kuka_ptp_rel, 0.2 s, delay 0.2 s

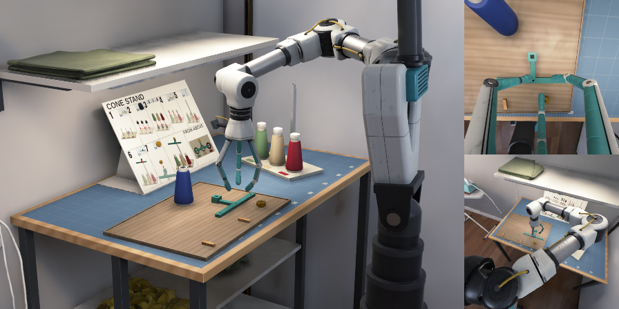R joints 103 47 -111 106 -92 74 4, 499 -175 64, 4 -4 -100, -58 -81 0, 46, tips 0 -30 200, 26 15 199, -25 14 199. Torso joints 292. Camera -316 1637 772, 40 -87 -30, -91 -42 0

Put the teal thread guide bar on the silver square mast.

GRIP(46.7)
